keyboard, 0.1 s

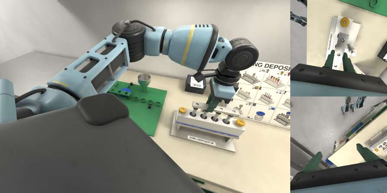R 424 104 -125, 0 100 0, -67 0 75, 110. L 255 339 313, 1 100 0, 29 0 96, 26. Base. Head 48 43. Camera 1408, 0 68 74, 100 0 0

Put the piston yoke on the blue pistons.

L> f4 x12
